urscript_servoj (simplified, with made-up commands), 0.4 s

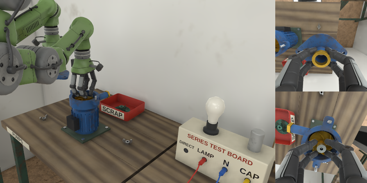R joints -28 -21 84 42 131 132 -33, 445 -1 173, 0 0 -100, -97 -23 0, 18, tips 19 -17 146, 18 17 146, -18 17 146, -18 -17 147. L joints 4 -27 89 53 65 -153 -31, 464 219 229, 1 -2 -100, 5 100 -1, 19, tips 20 17 146, 18 -18 146, -18 -16 146, -18 17 145. Torso joints 815. Base. Camera -141 -732 576, 73 57 -39, 63 -78 4
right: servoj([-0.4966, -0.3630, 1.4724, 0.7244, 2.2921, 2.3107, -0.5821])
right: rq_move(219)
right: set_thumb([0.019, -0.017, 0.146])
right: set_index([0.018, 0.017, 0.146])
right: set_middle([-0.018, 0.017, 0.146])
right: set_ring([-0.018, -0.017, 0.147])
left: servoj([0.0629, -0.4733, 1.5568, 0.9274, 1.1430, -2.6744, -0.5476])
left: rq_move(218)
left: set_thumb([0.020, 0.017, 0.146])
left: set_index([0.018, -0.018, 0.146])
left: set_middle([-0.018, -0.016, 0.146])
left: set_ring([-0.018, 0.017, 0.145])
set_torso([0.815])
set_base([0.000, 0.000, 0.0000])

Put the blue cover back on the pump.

right: servoj([-0.4972, -0.3798, 1.5236, 0.6898, 2.2961, 2.3047, -1.5063])
right: rq_move(244)
right: set_thumb([0.019, -0.010, 0.146])
right: set_index([0.018, 0.010, 0.146])
right: set_middle([-0.018, 0.010, 0.146])
right: set_ring([-0.018, -0.007, 0.147])
left: servoj([0.0622, -0.4878, 1.6152, 0.8868, 1.1486, -2.6813, -0.5410])
left: rq_move(248)
left: set_thumb([0.016, -0.018, 0.125])
left: set_index([0.022, 0.032, 0.108])
left: set_middle([-0.014, 0.032, 0.109])
left: set_ring([-0.014, -0.030, 0.108])
set_torso([0.809])
